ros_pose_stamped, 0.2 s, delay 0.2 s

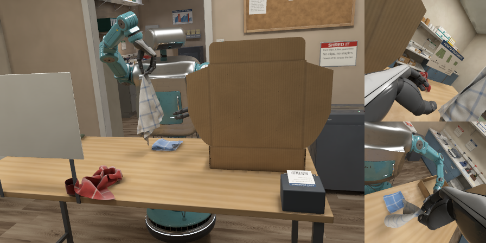R 466 32 397, 10 -24 -97, -39 89 -25, 0, tips 16 40 123, 21 55 125, 4 56 124. L 479 179 210, -2 -97 -26, -100 2 0, 39, tips 15 -20 124, 21 -74 125, 4 -74 125. Base. Camera 1746 559 536, -93 -27 -27, -26 96 -7
right_pose: {position: {x: 0.4663, y: 0.0319, z: 0.3970}, orientation: {x: -0.203, y: 0.971, z: -0.126, w: 0.024}}
right_gripper: {position: 0.0002}
right_thumb: {thumb_x: 0.0159, thumb_y: 0.0400, thumb_z: 0.1229}
right_index: {index_x: 0.0211, index_y: 0.0547, index_z: 0.1245}
right_middle: {middle_x: 0.0041, middle_y: 0.0556, middle_z: 0.1244}
left_pose: {position: {x: 0.4788, y: 0.1789, z: 0.2096}, orientation: {x: 0.557, y: -0.564, z: 0.427, w: 0.435}}
left_gripper: {position: 0.0394}
left_thumb: {thumb_x: 0.0152, thumb_y: -0.0197, thumb_z: 0.1243}
left_index: {index_x: 0.0214, index_y: -0.0741, index_z: 0.1254}
left_middle: {middle_x: 0.0043, middle_y: -0.0741, middle_z: 0.1253}
base: {forward: 0.0000, left: 0.0000, turn_left: 0.000}

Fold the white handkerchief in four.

right_pose: {position: {x: 0.4662, y: 0.0309, z: 0.3980}, orientation: {x: -0.181, y: 0.975, z: -0.127, w: 0.021}}
right_gripper: {position: 0.0000}
right_thumb: {thumb_x: 0.0158, thumb_y: 0.0460, thumb_z: 0.1208}
right_index: {index_x: 0.0207, index_y: 0.0496, index_z: 0.1226}
right_middle: {middle_x: 0.0042, middle_y: 0.0547, middle_z: 0.1243}
left_thumb: {thumb_x: 0.0154, thumb_y: -0.0191, thumb_z: 0.1243}
left_index: {index_x: 0.0214, index_y: -0.0742, index_z: 0.1254}
left_middle: {middle_x: 0.0044, middle_y: -0.0742, middle_z: 0.1252}
